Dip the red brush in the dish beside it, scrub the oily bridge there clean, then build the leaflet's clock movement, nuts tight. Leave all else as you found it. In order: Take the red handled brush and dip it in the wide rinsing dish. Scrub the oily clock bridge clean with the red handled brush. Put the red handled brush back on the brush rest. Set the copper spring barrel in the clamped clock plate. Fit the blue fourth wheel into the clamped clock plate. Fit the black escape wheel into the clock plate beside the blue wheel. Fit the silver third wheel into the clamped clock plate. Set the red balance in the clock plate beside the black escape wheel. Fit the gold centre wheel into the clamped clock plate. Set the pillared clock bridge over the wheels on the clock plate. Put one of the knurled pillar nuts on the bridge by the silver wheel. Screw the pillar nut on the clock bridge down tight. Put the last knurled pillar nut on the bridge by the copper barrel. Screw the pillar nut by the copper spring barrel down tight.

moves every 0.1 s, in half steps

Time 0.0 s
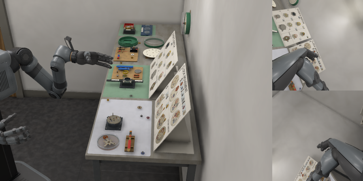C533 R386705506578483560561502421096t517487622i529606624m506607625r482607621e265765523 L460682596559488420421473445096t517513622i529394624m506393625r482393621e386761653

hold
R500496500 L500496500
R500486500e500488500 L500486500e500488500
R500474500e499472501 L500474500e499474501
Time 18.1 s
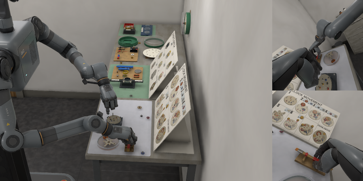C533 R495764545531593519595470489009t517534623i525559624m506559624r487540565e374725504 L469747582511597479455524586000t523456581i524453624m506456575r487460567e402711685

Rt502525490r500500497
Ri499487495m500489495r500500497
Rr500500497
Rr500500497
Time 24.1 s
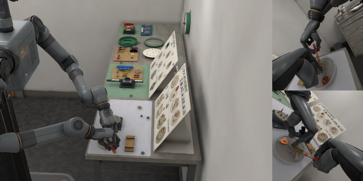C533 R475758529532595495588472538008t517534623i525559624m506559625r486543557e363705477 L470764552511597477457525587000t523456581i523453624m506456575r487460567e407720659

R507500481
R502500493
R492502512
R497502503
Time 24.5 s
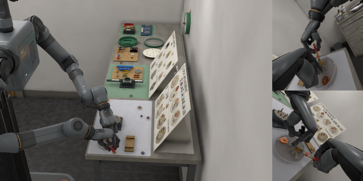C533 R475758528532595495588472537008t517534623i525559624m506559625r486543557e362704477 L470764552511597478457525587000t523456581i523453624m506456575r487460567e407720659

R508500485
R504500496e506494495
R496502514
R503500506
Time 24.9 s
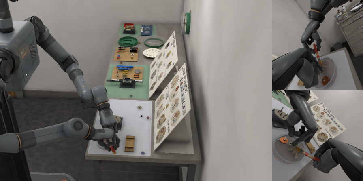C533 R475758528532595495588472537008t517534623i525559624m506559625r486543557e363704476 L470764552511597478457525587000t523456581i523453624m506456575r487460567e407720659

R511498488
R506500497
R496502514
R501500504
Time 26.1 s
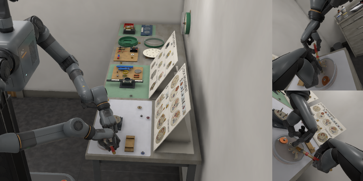C533 R475758528532595495588472537008t518534623i525559624m506558624r486543557e363704477 L470764552511597477457525587000t523456581i524453623m506456575r487460567e407720659

R505500485 Li500496501
R502500496
R495500515 Li500503499
R500502506 Li500504499
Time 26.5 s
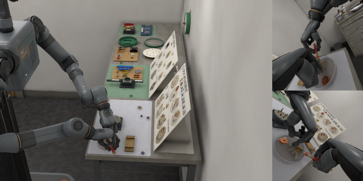C533 R475758529532595495588472537008t517534623i525559624m506558624r486543557e362704477 L470764552511597477457525587000t523456581i524452623m506456575r487460567e407720659

R509500486 Li500505498
R504500496 Li500505498
R496500514
R501502504 Li500502499
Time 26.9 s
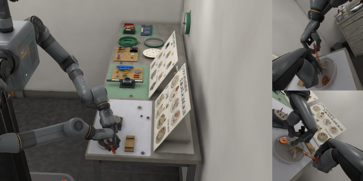C533 R475758529532595495588472537008t517534623i525559624m506558624r486543557e363704477 L470764552511597478457525587000t523456581i523458621m506456575r487460567e407720659

R511500488 Li500503499
R506500497 Li500503498
R495500512 Li500503498
R497500503 Li500502499
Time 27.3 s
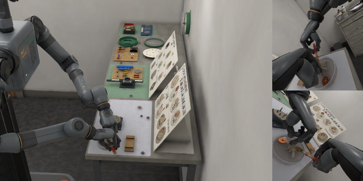C533 R476758529532595495588472537008t517534623i525559624m506558624r486543557e363705477 L470765552511597478457525587000t523456581i523461619m506456575r487460567e407720659

R505500485 Li500501500
R503500489 Li500501500
R497496503
R497484503
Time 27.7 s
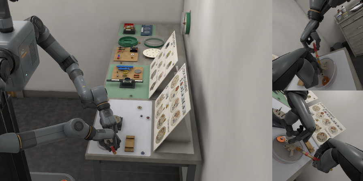C533 R476757527532595495588472537008t517534623i525559624m506558624r486543557e363704476 L470765552511597478457525587000t523456581i523462619m506456575r487460567e407720659

R502474493
R507474483
R507480478
R505488485
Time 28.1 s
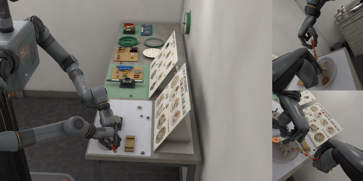C533 R477752524532595494588472537008t517534623i525559624m506558624r486543557e363699473 L470765552511597478457525587000t523456581i523461620m506456575r487460567e407720659

R503496495
hold
hold
hold
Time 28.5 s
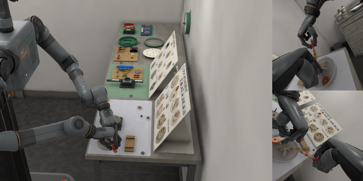C533 R477752523532595495588472538008t517534623i525559624m506558624r486543557e364699473 L470765552511597478457525587000t523456581i523461620m506456575r487460567e407720659

R518502517513508502500 L500496503i500500501
R536504537522518504500e531540529 L500484508
R548510551527524506500 L503472524i500498501
R552516555527524506500 L505466544i500496502
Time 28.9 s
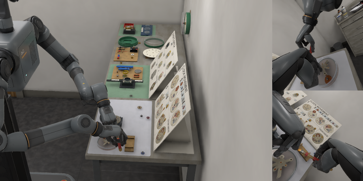C533 R485754532529596506593471520008t517534623i525559624m506558624r486543557e369706479 L470760556511597478457524587000t523457581i523457622m506456575r487460567e408719662

R551522559528524504500 L505464565i500497501
R548524556527524500500 L504466577i500499500
R539528543523522498500 L504470580i500501500
R527530530518516500500 L504474574i500498501
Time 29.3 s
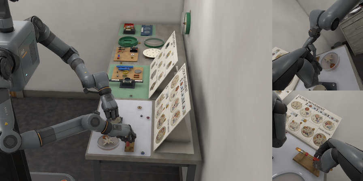C533 R494760543529594519595470499008t517534623i525559624m506558624r486543557e375719494 L471753572511597478457525587000t523456581i523455623m506456575r487460567e406715676

R513518515511510498500 L504484558
R504506504504504499500 L505492541i500499500
L503496521
Li500501500
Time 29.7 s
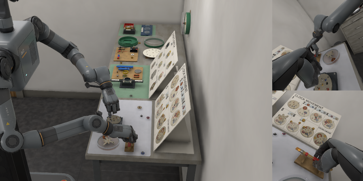C533 R496761545530593522595470495008t517534623i525559624m506558624r486543557e376722498 L472752580511597478457525587000t523456581i523453623m506456575r487460567e404711684

Li500501500
hold
Li500501500
Rt502524490 Li500501500
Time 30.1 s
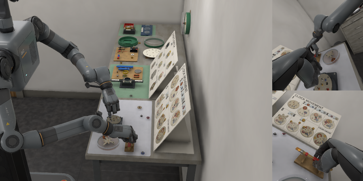C533 R496761545530593522595470495008t517534623i525559624m506558624r486543557e376722498 L472752580511597478457524587000t523456581i523453624m506456575r487460567e404711684

hold
R500504500
R500510500497498500500
R500514500
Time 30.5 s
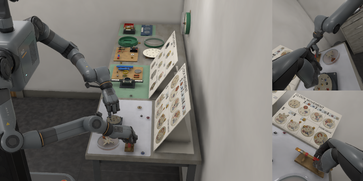C533 R496763544530593521595470497008t517534623i525559624m506558624r486543557e376722499 L472752580511597478457524587000t523456581i523453624m506456575r487460567e404711683

R500512500497498500500
R499508501497500500500
hold
hold
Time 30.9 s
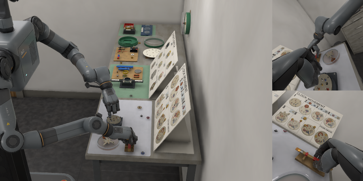C533 R496764544530593519595470497008t517534623i525559624m506559624r486543557e376723499 L472752580511597478457524587000t523456581i523453624m506456575r487460567e404711683

Rt502518493i499491497m500492496
Rt501506498i500497499m500497499
Rt500499500i500501500m500501500
Rt500499500i500501500m500501500
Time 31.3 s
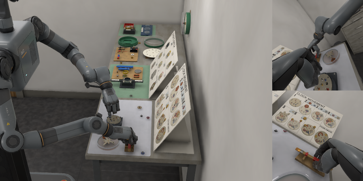C533 R496764544530593519595470497011t517532623i525561625m506560625r486543557e376723499 L472752580511597478457524587000t523456581i523453624m506456575r487460567e404711683

Rt500499500i500502500m500502500
R500500500t500498500i500502500m500502500
Rt500494500i501505500m500506500r500499501
Rt500491500i501507500m500507500r500499505
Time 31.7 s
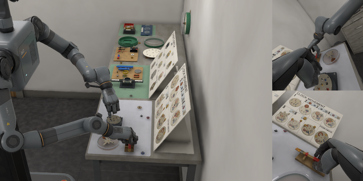C533 R496764545530593519595470497018t517530623i525564625m506564625r487542557e376723499 L472752580511597478457524587000t523456581i523453624m506456575r487460567e404711683

Rt500491500r500497507
Rt500492501i500503500r500498507
Rr500499505
Rt499494501
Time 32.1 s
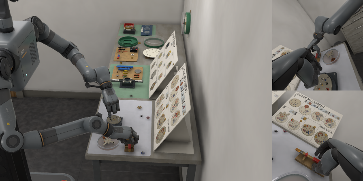C533 R496764545530593519595469497027t517525623i526569625m506568625r487540565e376723499 L472752580511597478457524587000t523456581i523453624m506456575r487460567e404711683

Rr500500502
hold
R500502500t499495501
R500492500
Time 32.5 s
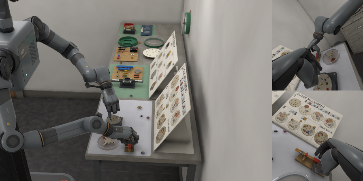C533 R496763545530593519595470497028t517524623i526569625m506568625r487540567e376722499 L472752580511597478457524587000t523456581i523453624m506456575r487460567e404711683

R497482500
R494470500t500500501
R492464500t500503500
R492464500t500504499
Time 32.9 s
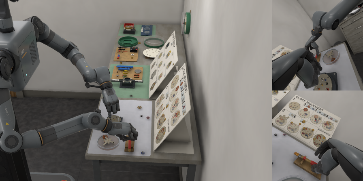C533 R494757545530593519595470497030t516522624i526569625m506568625r487540567e375721497 L472752580511597478457524587000t523456581i523453624m506456575r487460567e404711683

R493472501
R496484501
Rt500501500
hold
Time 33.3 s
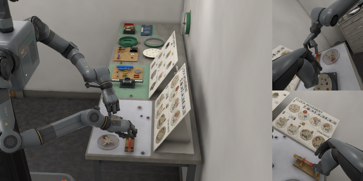C533 R494754545530593519595470497027t517525623i526569625m506568625r487540567e375720496 L472752580511597478457524587000t523456581i523453624m506456575r487460567e404711683

hold
hold
hold
Lt500500507i501491502
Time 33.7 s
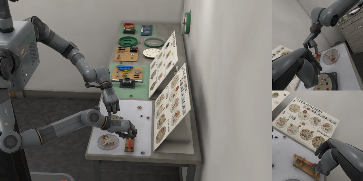C533 R494754545530593519595470497027t517525623i526569625m506568625r487540567e375720496 L472752580511597478457524587000t523456581i523453624m506456575r487460567e404711683

Lt498508527i502474505
Lt495532541i504455503
Lt495550533i504457499
Lt496548515i503466495
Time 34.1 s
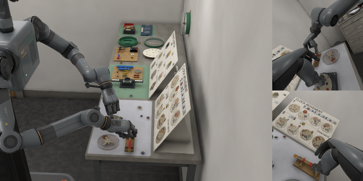C533 R494754545530593519595470497027t517525623i526569625m506568625r487540567e375720496 L472752580511597478457524587044t518492624i528407627m506456575r487460567e404711683

Lt499528501
Lt499511498i501492498
Lt499505499
hold
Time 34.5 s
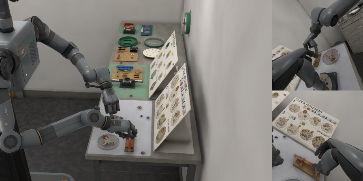C533 R494754545530593519595470497027t517525623i525569625m506568625r487540567e375720496 L472752580511597478457524587070t517512622i529394624m506456575r487460567e404711683

hold
R492484485499496499500e496482474 L498500480501508499500t500497501i500503501
R483466469496492498500 L497500455504518496500t500492502i499509501
R473462446493488498500 L498504432507524493500t500486502i499511501
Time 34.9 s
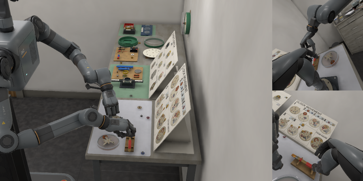C533 R491749541531593518595469502027t517525623i526569625m506568625r487540567e374717491 L471752574511597479466523591062t517508623i528401625m506456575r487460567e408710681

R461468427492484497500 L496510420509524492500i499512500
R456474418493484495500 L496512423511522498500t500489500i499511500
R454478415493484495500 L497512430518520505500t500491499i499512500
R454482415490484495500 L499514439521518511500t500490500i499512500
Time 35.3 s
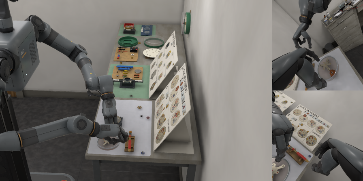C533 R482744522532593516593466515027t517525623i526569625m506568625r487540567e364703476 L471755557507599488481513597040t517493624i527416625m506456575r487460567e420708667

R455488414490486495500 L500516446521518511500t500489500i499511500
R455492414493486495500 L501520456516516509500t500490500i500505500
R455492414493486495500 L499520469511512506500t500502500i500501500
R455496417493486495500 L499512484507506502500t500493499i499510498m500500499r500500499
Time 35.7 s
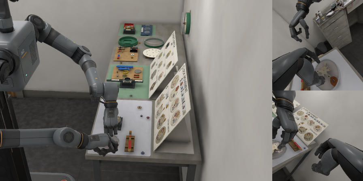C533 R472742503534593514589463527027t517525623i526569625m506568625r487540567e354683466 L470759549500600499491501600030t517486624i526423625m506456575r487460567e427703652

R457500425493486495500 L500504497503502500500t500501500i500502500m500500501r500499500
R465502440495490497500 Lt500496500m500500501
R478504458497494497500
R490504477 L500500500
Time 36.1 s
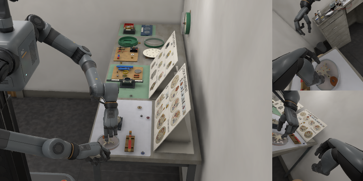C533 R466743492535592514586462534027t517525623i526569625m506568625r487540567e350669464 L470759549500600500492500600025t517482624i526426625m506456575r487459567e428703651

Lr500501500
hold
hold
L497516500
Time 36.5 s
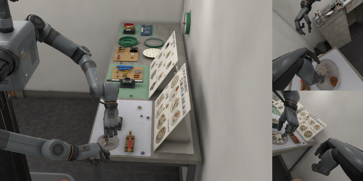C533 R466743491535592514586462534027t517525623i526569625m506568625r487540567e350669463 L470760549500600500492500600025t517482624i526425625m506456575r487460567e428703651

L497530500
L499532499
L500526500
L500516500
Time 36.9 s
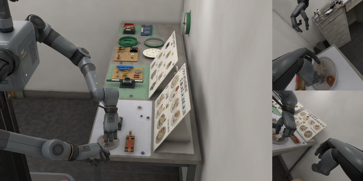C533 R466743491535593514586462534027t517525623i526569625m506568625r487540567e350669464 L470766549500600500492500600025t517482624i526425625m506456575r487460567e426705649

hold
L500500500
hold
hold
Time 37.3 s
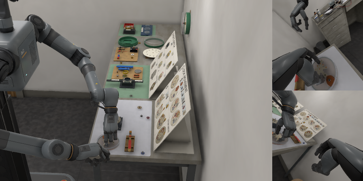C533 R466743491535593514586462534027t517525623i526569625m506568625r487540567e350669464 L470766549500600500492500600025t517482624i526425625m506456575r487460567e426705649

L500500503500498500500t500495500i500505500
L500500503500496500500
Lt500495500i500505500
Lt500495500i500505500
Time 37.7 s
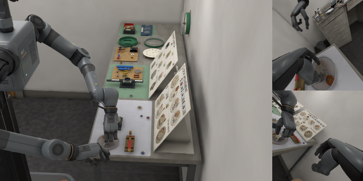C533 R466743491535593514586462534027t517525623i526569625m506568625r487540567e350669464 L470766549500600500490500599018t517478624i526430625m506456575r487460567e426705649

Lt500495500i500501500
Lt500497499i500504499m500500499
Lt501494498i500507498m500500497r500500498
Lt501494498i499509498r500500497
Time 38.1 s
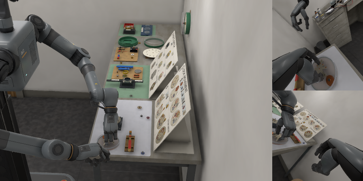C533 R466743491535593514586462534027t517525623i526569625m506568625r487540567e350669464 L470766549500600500490500599015t517476623i525432625m506456574r487460566e426705649

L499496501t501492498i499509498m500500497r500500497
L500486500m500500497r500500497
L500478497m500500497r500500497
L502486490t501493499m500500497r500500497
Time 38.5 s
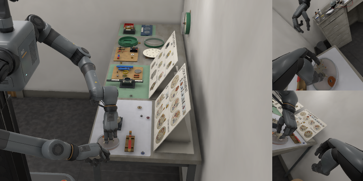C533 R466743491535593514586462534027t517525623i526569625m506568625r487540567e350669464 L470763548500600500490500600014t516475623i525433625m506456570r487460562e426704650

L505502485t501496500i500505499m500500497r500500497
L503514489t501497500i500503500m500500497r500499498
L500516494
L500512500i500503499m500500501r500499500
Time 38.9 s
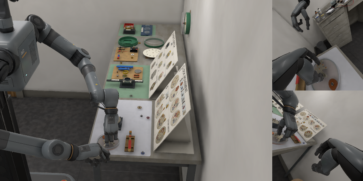C533 R466743491535593514586462534027t517525623i526569625m506568625r487540567e350669464 L471766546500600500490500600016t516476624i525432625m506456567r487459559e427705647

R499500501 Li500504499r500499501
hold
hold
hold
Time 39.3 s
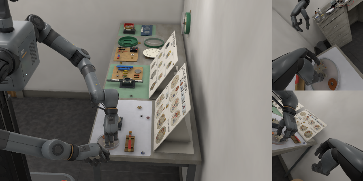C533 R466743491535593514586462534027t517525623i526569625m506568625r487540567e350669464 L471766546500600500490500600016t516476624i525432625m506456568r487458560e426705647

Lt501498500i500502500
Lt500501500i500500499
Li500499500
Lt500502500i500498500
